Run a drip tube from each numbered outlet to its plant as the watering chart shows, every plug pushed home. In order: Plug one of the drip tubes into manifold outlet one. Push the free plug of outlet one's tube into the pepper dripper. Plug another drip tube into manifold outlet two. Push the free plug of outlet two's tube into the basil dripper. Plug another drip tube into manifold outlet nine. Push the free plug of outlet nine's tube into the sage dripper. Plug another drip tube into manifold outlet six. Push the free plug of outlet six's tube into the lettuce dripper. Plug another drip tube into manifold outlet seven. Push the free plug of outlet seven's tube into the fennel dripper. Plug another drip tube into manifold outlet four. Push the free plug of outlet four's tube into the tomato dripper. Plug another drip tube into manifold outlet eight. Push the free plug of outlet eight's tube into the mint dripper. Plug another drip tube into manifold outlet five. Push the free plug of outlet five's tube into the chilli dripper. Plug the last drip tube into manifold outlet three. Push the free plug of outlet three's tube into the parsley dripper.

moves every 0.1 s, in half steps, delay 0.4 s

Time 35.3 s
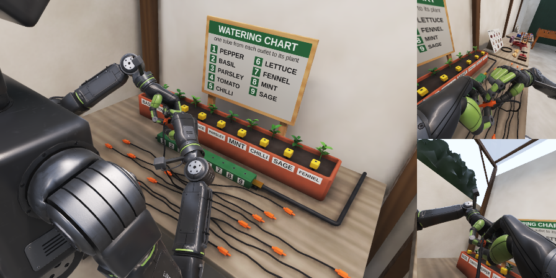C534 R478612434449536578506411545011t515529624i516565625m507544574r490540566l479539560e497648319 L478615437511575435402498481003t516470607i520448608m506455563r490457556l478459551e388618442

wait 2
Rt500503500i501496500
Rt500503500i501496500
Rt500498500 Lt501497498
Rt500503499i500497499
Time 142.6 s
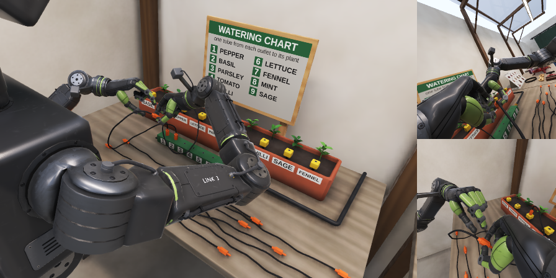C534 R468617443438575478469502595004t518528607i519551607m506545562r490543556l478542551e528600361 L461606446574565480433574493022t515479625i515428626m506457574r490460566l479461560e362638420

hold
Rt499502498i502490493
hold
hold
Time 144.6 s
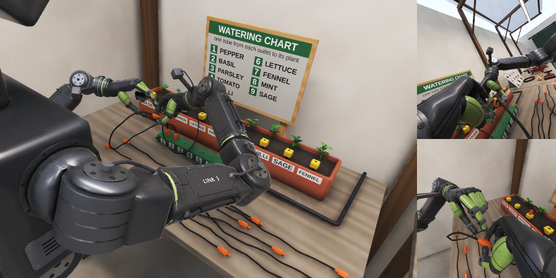C534 R469617443438575478469502595005t516528607i520550607m506545562r490543556l478542551e528600361 L463607445572566480432574500018t515477625i515431626m506457574r490460566l479461560e364637421

L505502496511508502500t500499500i499500500m500500501r500500499l501500500
L501500497506504500500m500500501r500499500
Li499495501r500500501l500500501
hold
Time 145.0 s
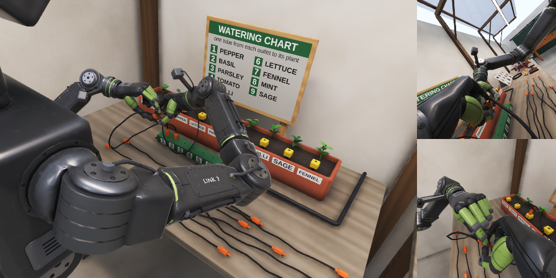C534 R469617443438575478469502595005t516528607i520550607m506545562r490543556l478542551e528600361 L467610442567572482431570521008t515471624i516438625m506457574r490460566l479461559e368635425

hold
hold
hold
Lt500495500i501504500
hold
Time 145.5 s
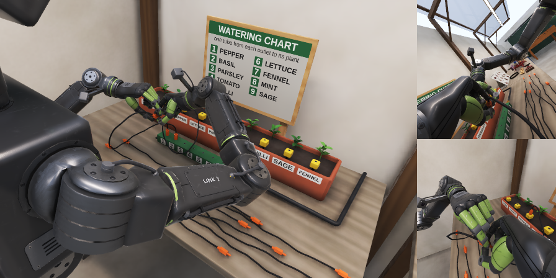C534 R469617443438575478469502595005t516528607i520550607m506545562r490543556l478542551e528600361 L467610442567572483432569524010t515471624i515435625m506457575r490460566l478461560e369635426

Lt500495500i500504500
Lt500495500i500504500
Lt499500500i500504500
Li500504500
Lt500494498i500504498m500500499
Lt501486496i501510496m500500497r500500497l501499498
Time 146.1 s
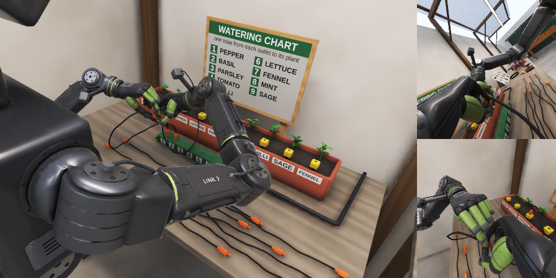C534 R469617443438575478469502595005t516528607i520550607m506545562r490543556l478542551e528600361 L467610442567572483432569524003t515467625i516440625m506457575r490460566l478461560e369635426

Lt502479492i503516493
Lt502479492i503517493m500500497r500500497l501499497
Lm500500497r500500497
Lt501487496i502512496m500500497r500500497l500500498
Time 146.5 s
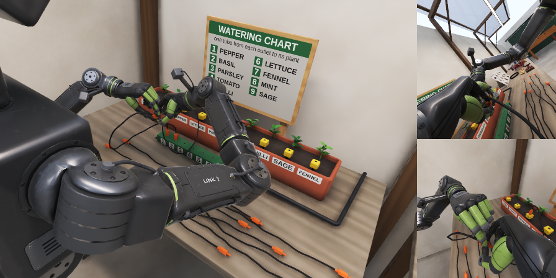C534 R469617443438575478469502595005t516528607i520550607m506545562r490543556l478542551e528600361 L467610442567572483432569524002t515466624i516442625m506456574r490460566l479461559e369635426

Lt500492498i501507498m500500497r500500497l500500498
Lm500500497r500500497l500500498
Lm500500497l500499498
Lt501491497m500500497r500499497l500499498
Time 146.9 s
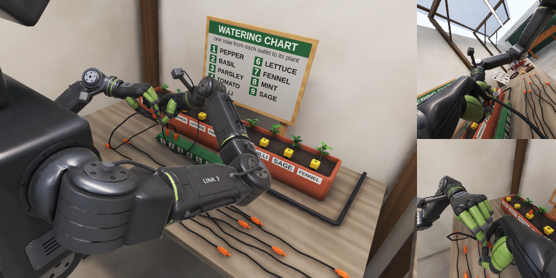C534 R469617443438575478469502595005t516528607i520550607m506545562r490543556l478542551e528600361 L467610442567572483432569524001t515465624i516442625m506456570r490460562l479460556e369635426

hold
Rt501502499i501495497 Lm500500497l500499498
Rt500500501i500499500
Rt500498500i500502500 Lm500499498r499499499l500499498
